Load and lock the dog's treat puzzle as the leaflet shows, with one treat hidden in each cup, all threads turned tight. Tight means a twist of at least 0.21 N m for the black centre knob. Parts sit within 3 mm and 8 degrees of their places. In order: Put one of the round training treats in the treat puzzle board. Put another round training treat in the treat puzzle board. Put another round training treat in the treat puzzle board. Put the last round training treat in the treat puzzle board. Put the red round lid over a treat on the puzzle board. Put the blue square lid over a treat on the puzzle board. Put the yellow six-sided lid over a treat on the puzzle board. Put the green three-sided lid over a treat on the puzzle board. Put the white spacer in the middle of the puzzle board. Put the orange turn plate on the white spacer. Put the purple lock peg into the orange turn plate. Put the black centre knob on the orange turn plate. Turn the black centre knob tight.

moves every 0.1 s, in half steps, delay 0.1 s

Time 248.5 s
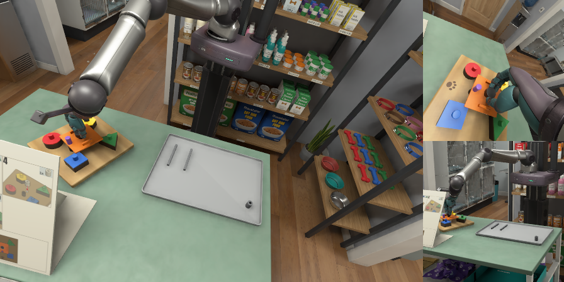C546 R422639370500600501429500570020t516529624i524565625m506562624r490543556l478542551e465553431

R498500501t512542478i496475490m499483492
R497500500
Rt509535484i496479492m500488494
Rt504514496i499492498m501496498
Rt500499500i501501500m501501500
Rt501497500i501503500m501503500
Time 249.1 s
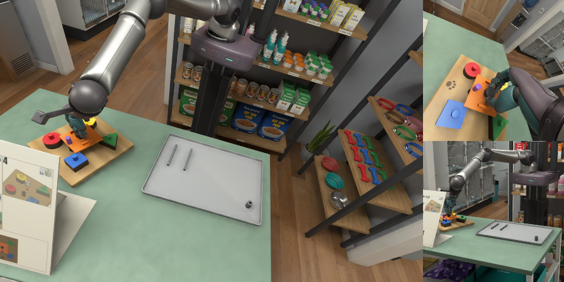C546 R422639370500600501428499570021t516528624i524566625m505561624r490543556l478542551e465553431

Rt501496500i501505500m500505500
Rt501490500i500511500m501512501r500498503l500500502
Rt499491500i500506500m501513501r500498506l501498505
Rt499496500i499502500m501507501r500499504l500499503
Rm500501500r500500502l501498504
